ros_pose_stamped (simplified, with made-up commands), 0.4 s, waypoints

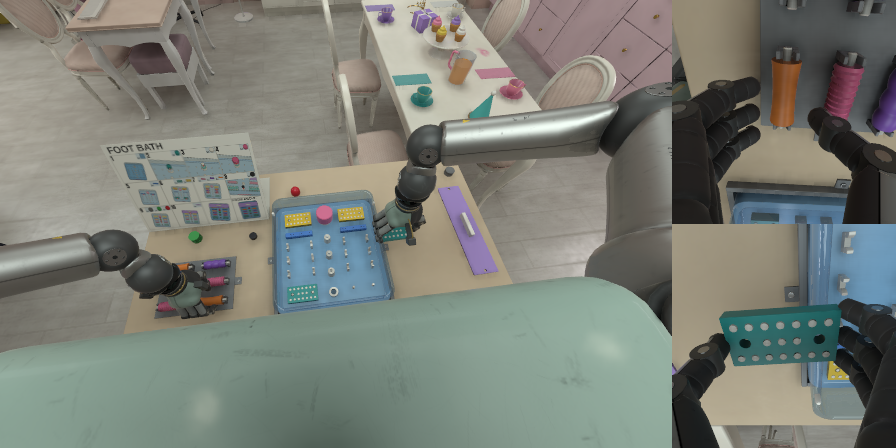R 410 -221 143, 1 -4 -100, 0 100 -4, 85, tips 0 -53 145, 23 50 146, 0 49 146, -23 49 146. L 302 344 69, -1 0 -100, 100 0 -1, 39, tips 0 29 145, 23 -27 147, 0 -28 147, -23 -27 147. Base. Camera 118 -7 781, 46 -6 -88, -12 -99 0
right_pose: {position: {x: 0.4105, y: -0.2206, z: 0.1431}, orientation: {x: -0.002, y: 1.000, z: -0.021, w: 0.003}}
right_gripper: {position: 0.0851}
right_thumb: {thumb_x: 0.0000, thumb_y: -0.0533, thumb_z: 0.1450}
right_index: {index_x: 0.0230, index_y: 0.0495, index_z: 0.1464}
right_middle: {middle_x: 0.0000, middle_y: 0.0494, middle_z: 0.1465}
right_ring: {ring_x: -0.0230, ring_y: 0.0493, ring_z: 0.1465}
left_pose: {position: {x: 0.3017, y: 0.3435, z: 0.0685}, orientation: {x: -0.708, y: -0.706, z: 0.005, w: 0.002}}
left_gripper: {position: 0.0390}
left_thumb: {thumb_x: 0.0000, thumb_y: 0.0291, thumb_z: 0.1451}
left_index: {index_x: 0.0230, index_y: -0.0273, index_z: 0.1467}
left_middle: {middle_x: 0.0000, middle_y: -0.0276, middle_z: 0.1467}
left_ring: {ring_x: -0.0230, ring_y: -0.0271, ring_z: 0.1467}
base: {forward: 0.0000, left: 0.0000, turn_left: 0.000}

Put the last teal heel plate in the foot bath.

right_pose: {position: {x: 0.3205, y: -0.1329, z: 0.1387}, orientation: {x: -0.003, y: 0.999, z: -0.043, w: -0.002}}
right_gripper: {position: 0.0703}
right_thumb: {thumb_x: 0.0000, thumb_y: -0.0386, thumb_z: 0.1451}
right_index: {index_x: 0.0230, index_y: 0.0415, index_z: 0.1465}
right_middle: {middle_x: 0.0000, middle_y: 0.0414, middle_z: 0.1466}
right_ring: {ring_x: -0.0230, ring_y: 0.0413, ring_z: 0.1465}
left_pose: {position: {x: 0.3015, y: 0.3442, z: 0.0672}, orientation: {x: -0.708, y: -0.706, z: 0.003, w: 0.001}}
left_gripper: {position: 0.0386}
left_thumb: {thumb_x: 0.0000, thumb_y: 0.0283, thumb_z: 0.1448}
left_index: {index_x: 0.0230, index_y: -0.0274, index_z: 0.1467}
left_middle: {middle_x: 0.0000, middle_y: -0.0277, middle_z: 0.1466}
left_ring: {ring_x: -0.0230, ring_y: -0.0272, ring_z: 0.1467}
base: {forward: -0.0002, left: -0.0001, turn_left: 0.000}
